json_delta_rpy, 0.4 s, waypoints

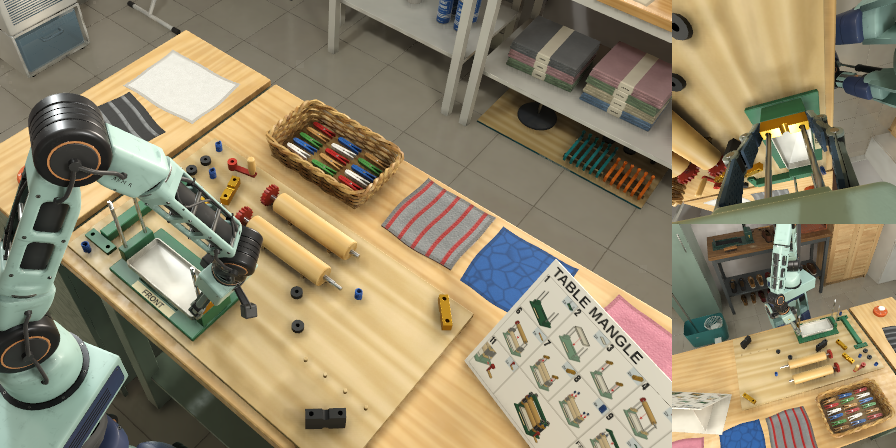R 314 -161 90, 12 36 -93, -95 32 0, 75. Base. Camera -270 -619 1253, 58 20 -79, 37 -93 3

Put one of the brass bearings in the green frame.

{"arm": {"position": {"x": 0.9, "y": -0.3, "z": -0.3}, "rotation": {"roll": 0.1, "pitch": 0.2, "yaw": 0.0}, "grip": 0.64}, "base": {"forward": 0.3, "left": -0.3, "turn_left": 0.0}}
